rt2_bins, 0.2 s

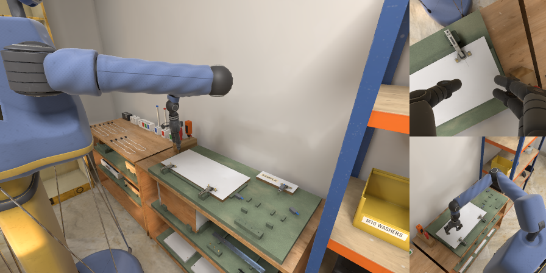R 644 75 180, 10 10 -99, 31 94 12, 66, tips 0 -45 172, 15 43 174, -15 43 173. Base. Camera 133 -1008 751, 51 76 -40, 83 -56 -1

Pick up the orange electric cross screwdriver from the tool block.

0 149 156 137 124 110 147 145 128 128 128 128 128 128 128 128 128 128 128 128
